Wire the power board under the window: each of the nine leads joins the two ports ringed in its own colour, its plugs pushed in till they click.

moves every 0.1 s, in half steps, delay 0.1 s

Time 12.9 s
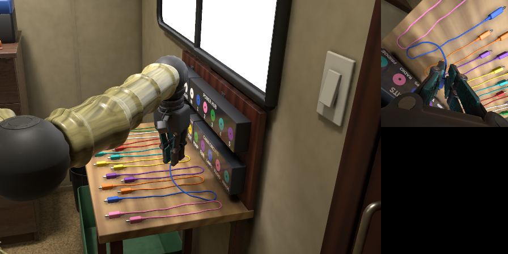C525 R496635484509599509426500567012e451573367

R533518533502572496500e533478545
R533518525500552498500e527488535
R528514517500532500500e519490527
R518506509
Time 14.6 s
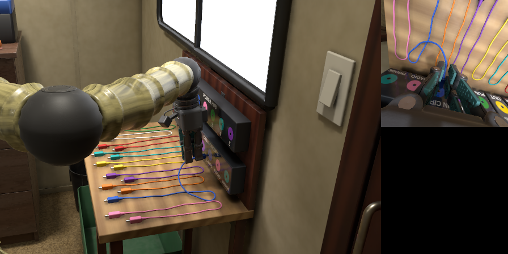C525 R507638491514599505468500595012e458568377

R510500504
R512500504
R514500504
R518500507
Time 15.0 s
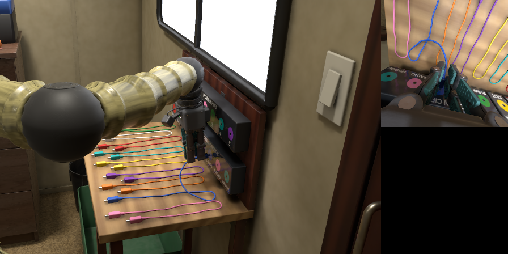C525 R509638491513599505467500595012e459568378

R520500507
R500502500500500498500
hold
hold
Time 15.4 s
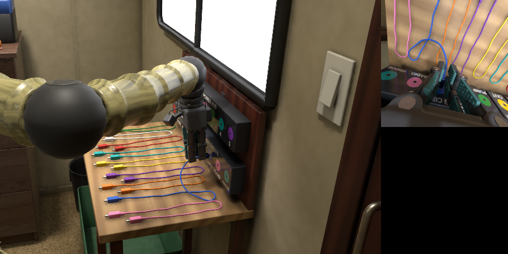C525 R509638492513599505467500595012e459567378

hold
hold
hold
R502500502502500498500
